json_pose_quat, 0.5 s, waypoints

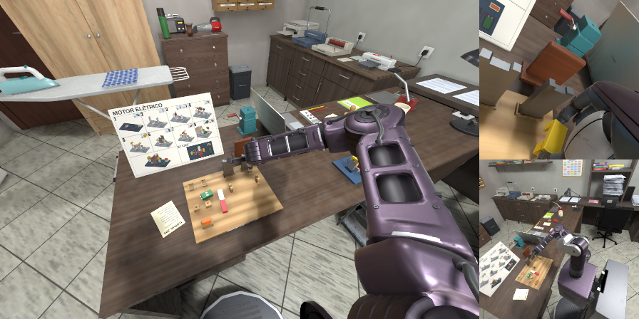R 559 -160 107, 1 -1 -100, 95 -30 2, 19, tips 13 17 104, 14 60 106, 5 38 52, -8 35 48, -18 34 43. Base. Head -13 46. Camera 130 -20 613, 68 -15 -72, -22 -98 0
{"arm": {"position": [0.559, -0.160, 0.107], "rotation": [0.009, 0.806, 0.591, 0.003], "gripper": 0.019, "thumb": [0.013, 0.017, 0.104], "index": [0.014, 0.060, 0.106], "middle": [0.005, 0.038, 0.052], "ring": [-0.008, 0.035, 0.048], "little": [-0.018, 0.034, 0.043]}, "base": [0.000, 0.000, 0.000], "head": [-0.219, 0.799]}

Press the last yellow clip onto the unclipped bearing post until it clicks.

{"arm": {"position": [0.569, -0.270, 0.124], "rotation": [0.006, 0.733, 0.681, 0.000], "gripper": 0.004, "thumb": [0.016, 0.036, 0.099], "index": [0.015, 0.042, 0.101], "ring": [-0.008, 0.036, 0.047], "little": [-0.018, 0.035, 0.042]}}
